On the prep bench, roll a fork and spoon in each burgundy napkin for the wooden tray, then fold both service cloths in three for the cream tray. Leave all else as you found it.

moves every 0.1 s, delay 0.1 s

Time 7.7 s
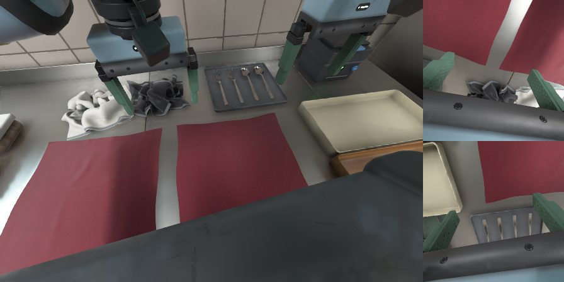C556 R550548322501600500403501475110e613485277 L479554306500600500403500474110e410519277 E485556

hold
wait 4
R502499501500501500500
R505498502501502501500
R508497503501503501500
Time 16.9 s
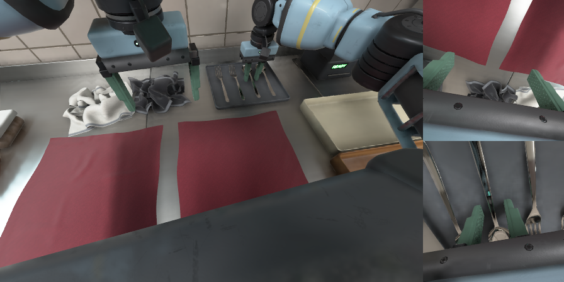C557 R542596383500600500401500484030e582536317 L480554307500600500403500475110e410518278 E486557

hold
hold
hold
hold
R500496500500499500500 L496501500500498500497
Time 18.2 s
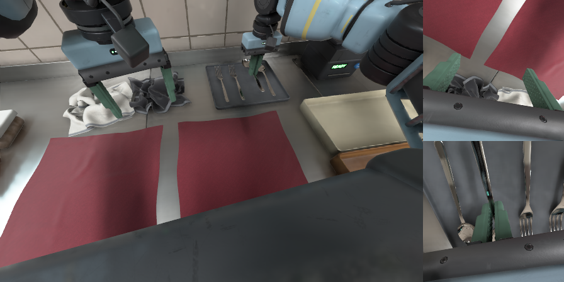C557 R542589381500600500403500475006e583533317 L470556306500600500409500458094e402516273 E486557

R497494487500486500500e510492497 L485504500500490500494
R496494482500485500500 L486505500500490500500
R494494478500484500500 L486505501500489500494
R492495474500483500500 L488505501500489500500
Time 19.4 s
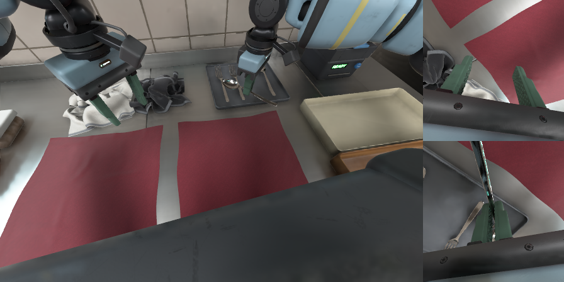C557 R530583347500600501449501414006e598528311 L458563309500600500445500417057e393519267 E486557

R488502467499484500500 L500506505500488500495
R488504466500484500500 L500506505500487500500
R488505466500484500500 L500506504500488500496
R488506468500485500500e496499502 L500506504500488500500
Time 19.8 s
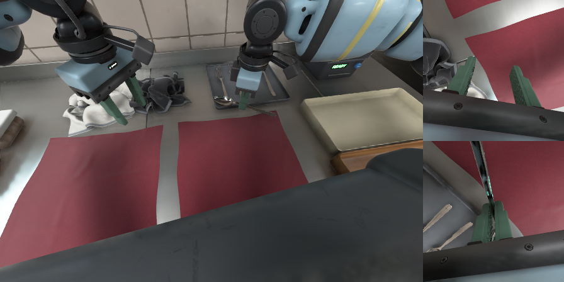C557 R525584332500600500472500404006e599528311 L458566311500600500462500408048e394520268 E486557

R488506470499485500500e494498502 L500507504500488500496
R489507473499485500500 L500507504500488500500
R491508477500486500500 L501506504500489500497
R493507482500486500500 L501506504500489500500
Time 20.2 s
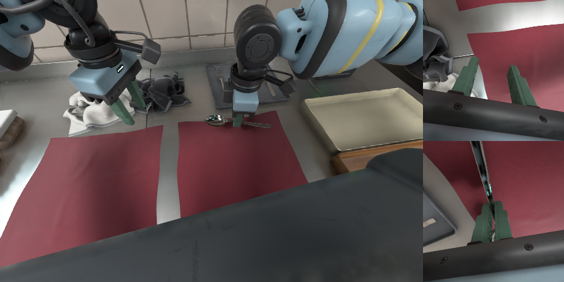C557 R520586321500600500493500400006e596528312 L458569313500600500477500403044e394521269 E486557

R495506487500487501500 L501506504500489500496
R496506491500490501500 L501506504500490500500
R498507495500493500500 L502505504500491500497
R499508497 L502505504500491500500
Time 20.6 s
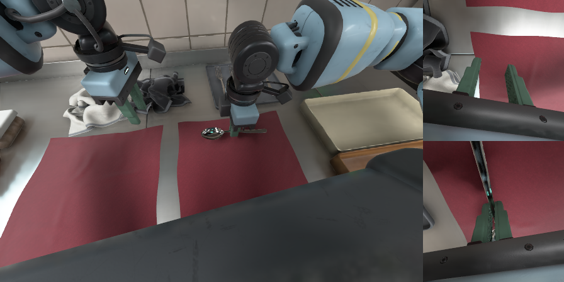C557 R518589315500600500512500401006e595530313 L458572314500600500494500400037e395522270 E486557

R500508498 L502505503500491500500
R500508499 L502504503500492500500
R500507499 L502504503500493500496
R500507499 L502504503500494500500
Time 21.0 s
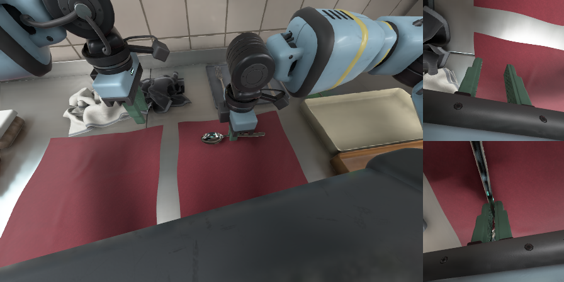C557 R518593314500600500515500401006e594532313 L459574316500600500509500400030e396522271 E486557

R500506500 L502504502500495500500e503496501
R500504500 L501502501500497500500e501497500
R500501500
L500500500
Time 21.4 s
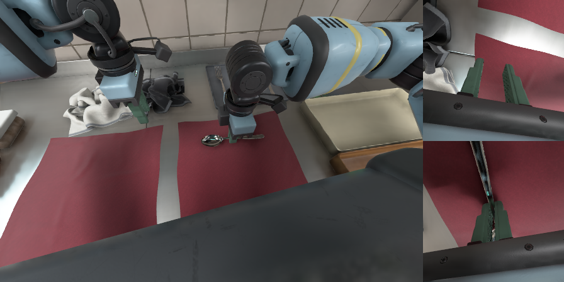C557 R517596314500600500515500401006e594534314 L460575317500600499515500401030e397522271 E486557

hold
R500500500500500500516
hold
hold
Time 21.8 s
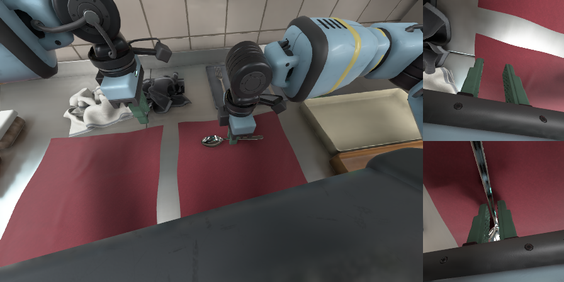C557 R517596314500600500515500401021e594534314 L460576317500600499515499401030e397522271 E486557

hold
R500499500
R500495500
R500490501500500500504
R500484502
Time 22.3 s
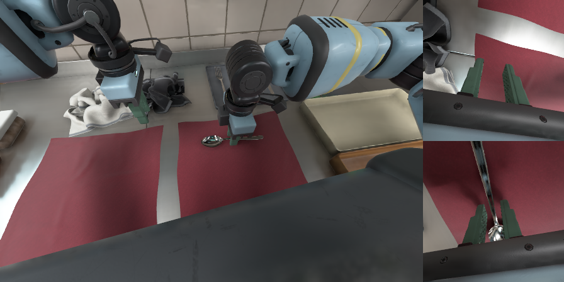C557 R517595314500600500515500401022e594533314 L460576317500600500515500401030e397522271 E486557

R500481502
R501488501
R500496500
hold
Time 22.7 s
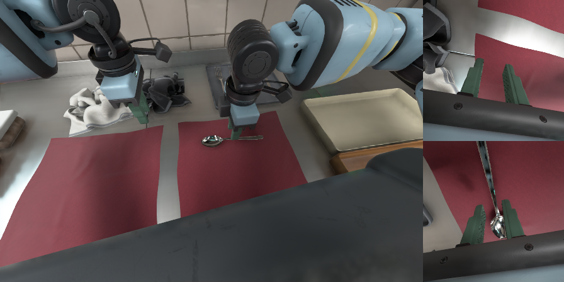C557 R518589314500600500514500401026e594531313 L460575317500600500515500401030e397522271 E486557

R500500500
R500500501
R501498505500503500500e502495499
R502497510500506500500
R503496514500508500500
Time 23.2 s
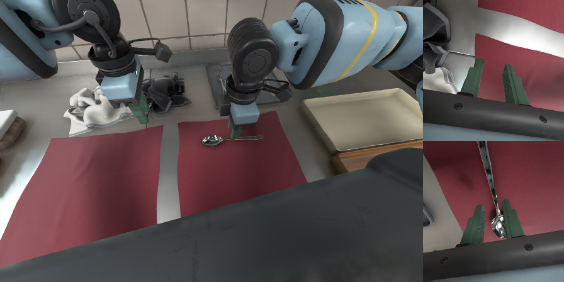C557 R518588315500600500514500401026e595530313 L460576317500600500515500401030e397522271 E486557

R503496515500509500500
R503496516500510500500
R503496517500511500503
R503495519500512500500
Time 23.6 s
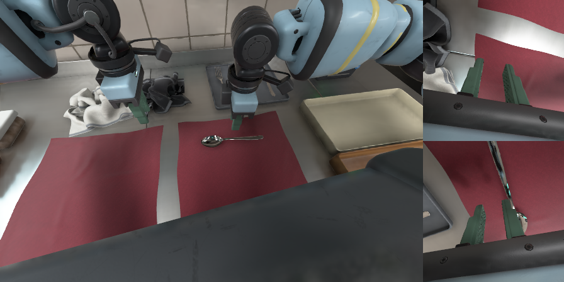C557 R519587322500600500499500400026e595529313 L460576317500600500515500401030e397522271 E486557

R503495520500512500500
R504496521500513500500
R504496522500514500500
R503497523500514500500
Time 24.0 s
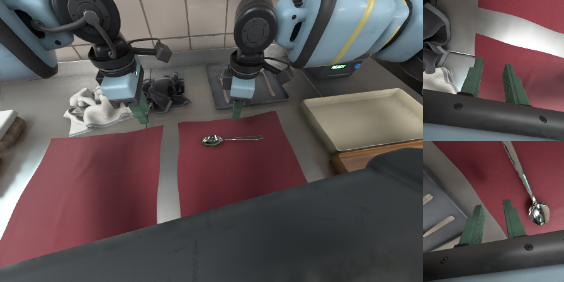C557 R520585329500600500483500401029e596529313 L460576317500600500515500401030e397522271 E486557

R503497523500514500500e497497501
R504498523500514500500e496497502
R504498524501515500500e496498501
R504500524500516500500e495499502
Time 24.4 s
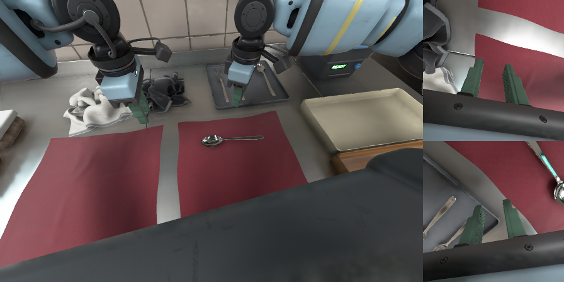C557 R522583341500600500459500409029e594528313 L460575317500600499515500401030e397522271 E486557

R503500525500517500500
R503501526500518500500
R504502527500519500500
R505502528500519500500
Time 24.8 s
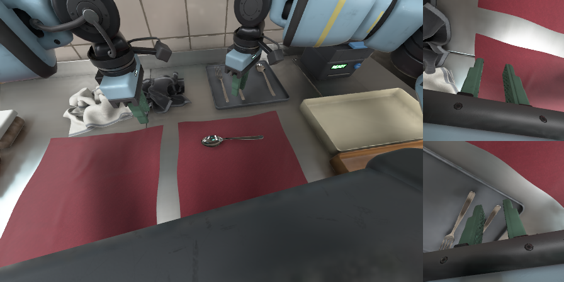C557 R524583352500600500437500423029e591528314 L460575317500600500515500401030e397522271 E486557

R504502528501518500500
R504502527501518500500
R503503525500518500500
R503503523500517500500
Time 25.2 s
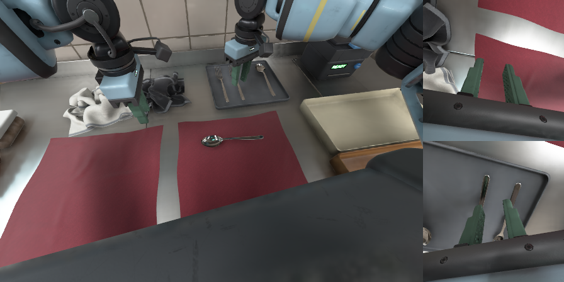C557 R526584364500600500417500444029e586529316 L460575317500600500515500401030e397522271 E486557

R502504520500517500500
R502504517501516500500e488499503
R501504514501515500500
R500503510500513500500
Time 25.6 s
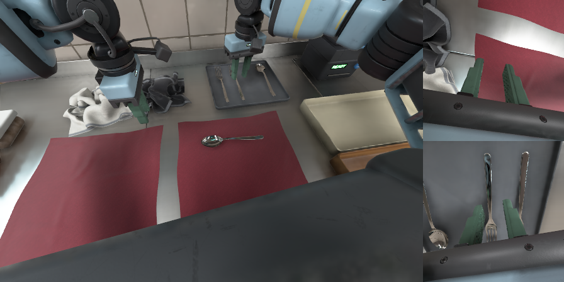C557 R527585372500600499406500465029e580530317 L460575317500600500515500401030e397522271 E486557

R499504506500510500500
R499505505
R500506504
R500507502500500500500
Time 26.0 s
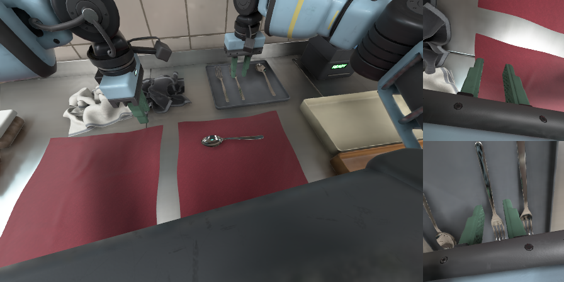C557 R527587376500600500402500482029e577531317 L460575317500600500515500401030e397522271 E486557

R500506501
R500504501
hold
R500500500
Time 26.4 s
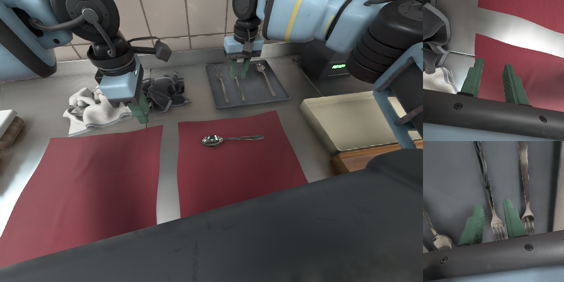C557 R527590377500600500402500482029e576532318 L460575317500600500515500401030e397522271 E486557

hold
R500500500
R500503501500501500500
R501507501
R501510502500501500500
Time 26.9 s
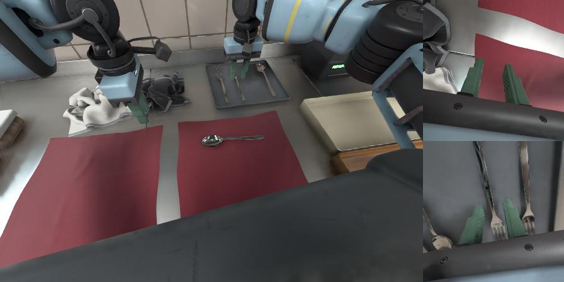C557 R527591377500600500402500482029e576533318 L460575317500600500515500401030e397522271 E486557

R501511502
R500510502500501500500
R500508502
R500505501
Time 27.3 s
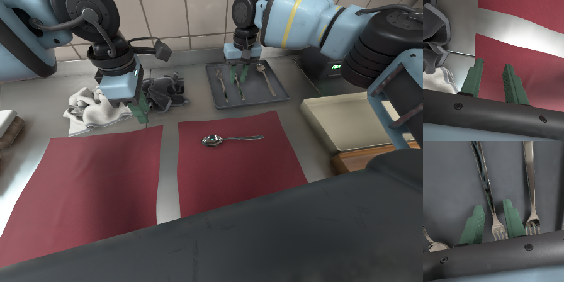C557 R528595378500600500401500484029e576535318 L460575317500600500515500401030e397522271 E486557

hold
hold
R501500500500501500471
hold
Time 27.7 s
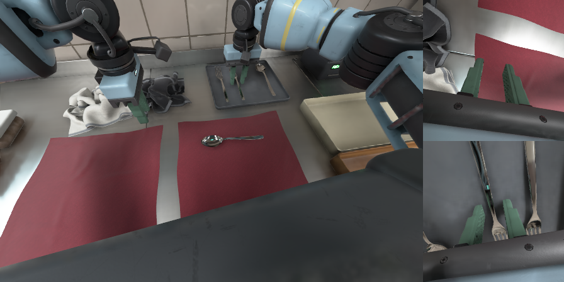C557 R528596378500600500401500484029e575536318 L460575317500600500515500401030e397522271 E486557

R500500500
hold
hold
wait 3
R500496499500499500500
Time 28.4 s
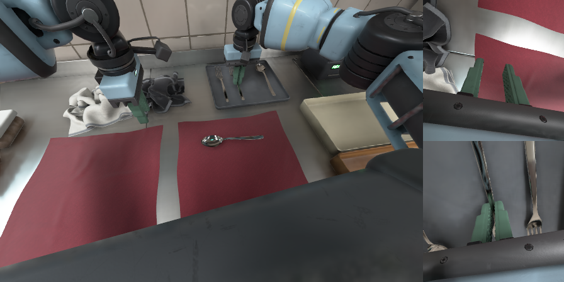C557 R528596378500600500401500485007e576536318 L460575317500600500515500401030e397522271 E486557

R500492499500497500500
R500489500500497500500
R500489499500497500500
R500489498500497500500
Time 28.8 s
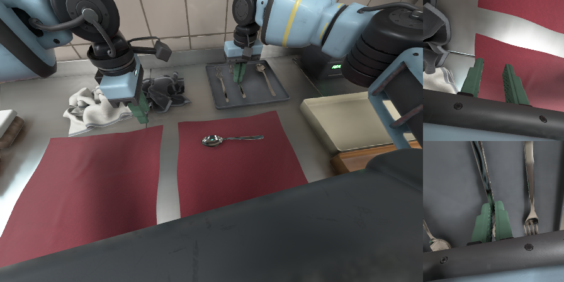C557 R528592378500600500402500481007e576535318 L460575317500600500515500401030e397522271 E486557

R501490498500497500500
R501491497500494500500e503492499
R500492495500492500500
R499492492500489500500
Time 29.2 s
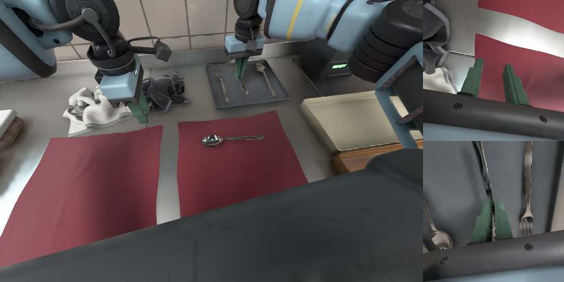C557 R528588377500600500404500474007e577532317 L460575317500600499515499401030e397522271 E486557

R499493489500486500500
R499493484500484500500
R499494480500484500500
R498494476500483500500
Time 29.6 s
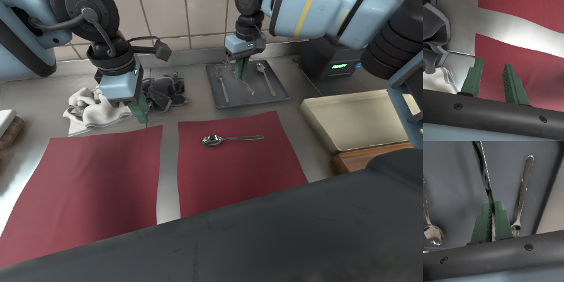C557 R527585371500600500412500453007e581530317 L460575317500600499515499401030e397522271 E486557

R497495473500483500500
R497495471500483500500e516494495
R497496469500482500500e515494495
R497497469499482500500e513496496
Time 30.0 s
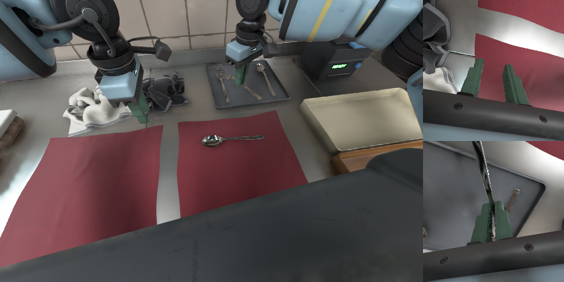C557 R526583359500600501427501432007e588528315 L460575317500600500515500401030e397522271 E486557

R497498470499482500500
R497498471500482500500
R497500472500483500500
R496501472499484500500
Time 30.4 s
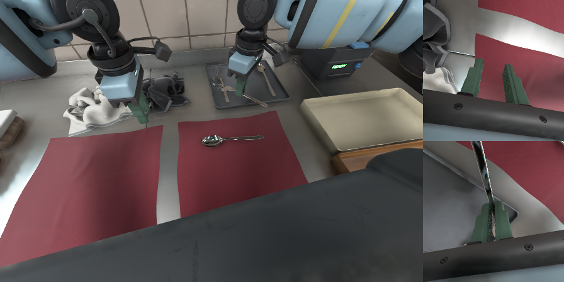C557 R525582345500600501449500414007e594527313 L460575317500600499515499401030e397522271 E486557

R496501471499485500500
R495502470500485500500e504498497
R495503469500485500500e503496498
R496504470500485500500e502499499
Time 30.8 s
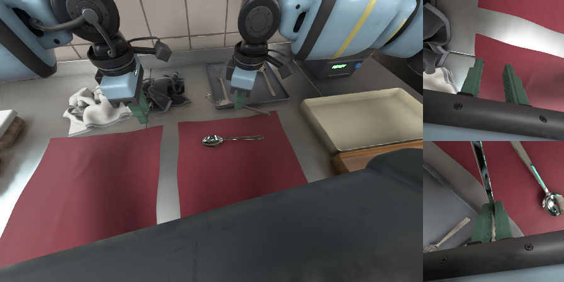C557 R522583332500600500471500404007e596527312 L460575317500600499515499401030e397522271 E486557

R496504472500486500500
R496504475500486500500
R497504478499486500500
R497504482499487500500
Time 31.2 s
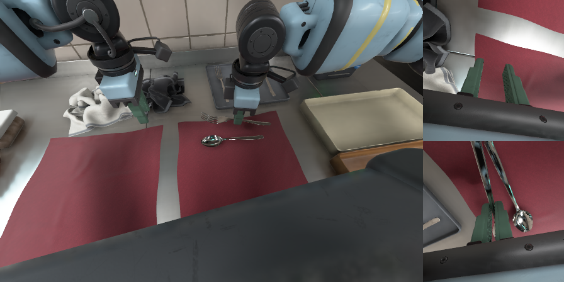C557 R521585322500600501490501400007e597528312 L460575317500600500515500401030e397522271 E486557

R497505486500487500500
R498505490500488500500
R499505494500491500500
R500505497500495500500
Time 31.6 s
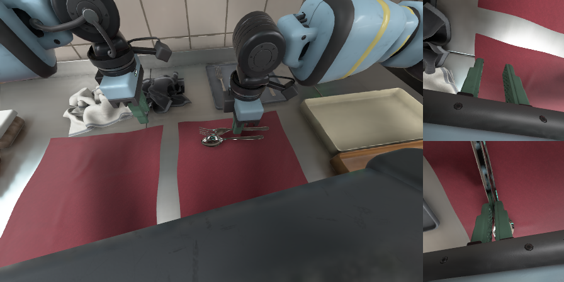C557 R520587315500600500512500401007e596529312 L460575317500600499515500401030e397522271 E486557

R500506498
R500507499
R500507499
R500506499
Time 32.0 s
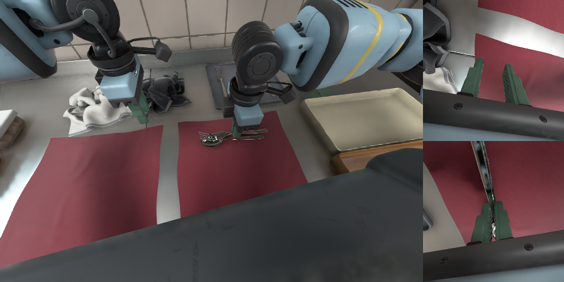C557 R519590314500600500514500401007e596530312 L460575317500600500515500401030e397522271 E486557

R500505500
R500503500
hold
hold
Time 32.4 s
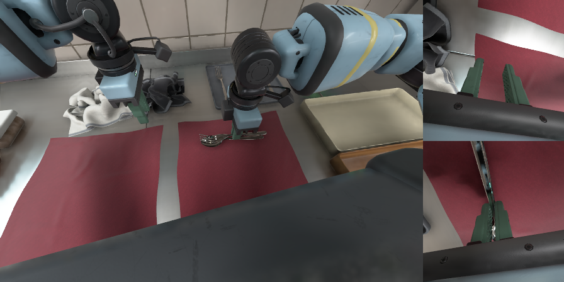C557 R519592314500600500514500401007e596532313 L460575317500600500515500401030e397522271 E486557

R500502500
R500505500
R500506500
R500504500500500500513
R500502500
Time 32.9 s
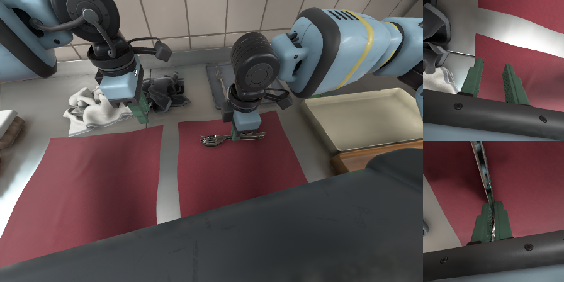C557 R519593314500600500514500401007e596533313 L460575317500600500515500401030e397522271 E486557

hold
hold
hold
hold
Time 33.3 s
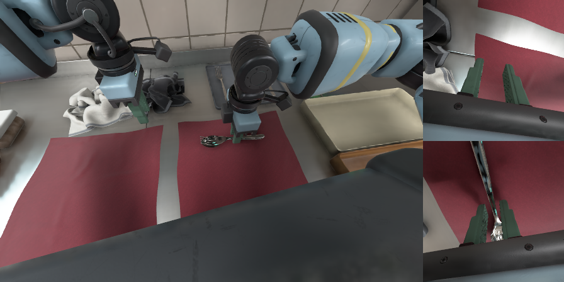C557 R519594314500600500514500401020e596533313 L460575317500600500515500401030e397522271 E486557

hold
R500495500500500500503e501493499 L508501503
R500490500500500500504 L517502505
R500487501 L522504506
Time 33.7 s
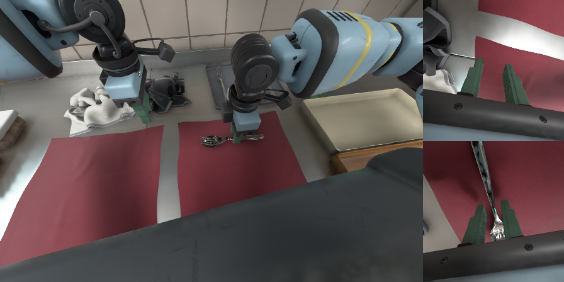C557 R519593314500600500514500401024e596533313 L462576318500600500515500401030e399523272 E486557

R501487500500500500503 L523506507
R501488501 L525505508
R502492502 L526505508
R508495509 L525507508
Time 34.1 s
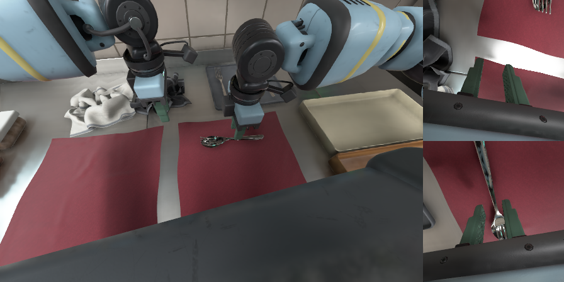C557 R520588315500600500514500401027e596530313 L473579321500600499514499401030e407524278 E486557

R516497516 L524508507
R524499523 L522509506
R530499528500500500503 L519509506
R530499528 L516509505
